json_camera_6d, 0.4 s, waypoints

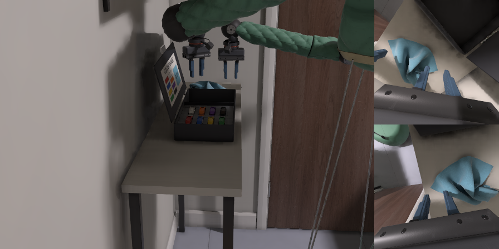R 193 -215 2004, 2 94 35, -100 1 3, 34. L 41 -218 1948, 2 94 35, -90 17 -40, 34. Base. Camera 593, -2 -93 -35
{"right": {"position": [0.193, -0.215, 2.004], "rotation": [-0.030, 0.352, -0.935, -0.999, 0.007, 0.035], "gripper": 0.034}, "left": {"position": [0.041, -0.218, 1.948], "rotation": [0.437, 0.310, -0.844, -0.899, 0.172, -0.403], "gripper": 0.034}, "base": [0.000, 0.000, 0.000]}

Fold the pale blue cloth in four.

{"right": {"position": [0.193, -0.215, 2.004], "rotation": [-0.030, 0.352, -0.935, -0.999, 0.008, 0.035], "gripper": 0.034}, "left": {"position": [0.031, -0.219, 1.982], "rotation": [0.242, 0.338, -0.910, -0.970, 0.102, -0.220], "gripper": 0.034}, "base": [0.000, 0.000, 0.000]}
